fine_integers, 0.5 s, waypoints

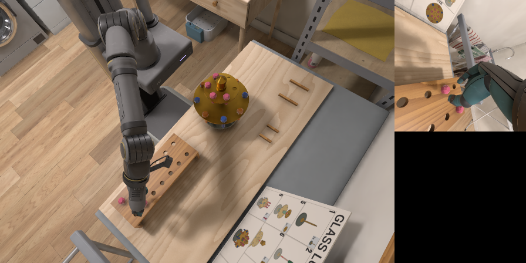R 496 -421 127, -21 -15 -97, 59 -81 0, 19, tips 13 17 104, 13 62 105, 5 37 62. Base. Camera 705 -328 804, -30 24 -92, 77 63 -8
49551,-42131,12750,28919,9419,-3787,1941,1273,1726,10394,1299,6166,10515,541,3689,6215,0,0,0

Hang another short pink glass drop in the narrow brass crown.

49584,-42077,9762,28981,9288,-3787,1084,1281,2446,10297,1299,5418,10426,542,3689,6115,2,6,0
